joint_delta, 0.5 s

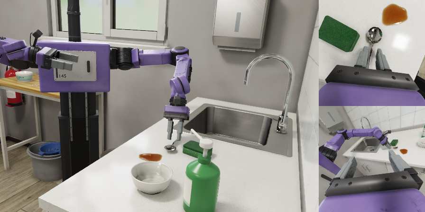R joints 147 64 45 142 28 -16 98, 353 -1 1203, 15 97 -19, 97 -18 -17, 94. L joints 120 75 46 102 80 55 -25, 557 378 945, 42 -19 -89, -54 -84 -8, 27. Torso joints 774. Camera 1435 57 1348, -92 27 -29, 26 96 5

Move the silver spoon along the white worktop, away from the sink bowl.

L481496496493510473492500
